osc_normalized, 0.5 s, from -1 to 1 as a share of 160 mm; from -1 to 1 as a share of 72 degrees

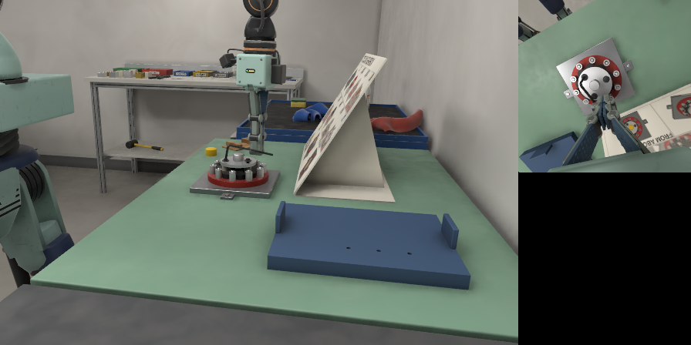R 486 182 934, -1 -1 -100, 20 98 -1, 0. Base. Camera 623 -681 1137, -14 95 -29, 99 15 2

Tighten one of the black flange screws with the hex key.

[-0.534, -0.442, -0.001, 0.000, 0.000, 0.000, 1.00, 0.000, 0.000, 0.000]
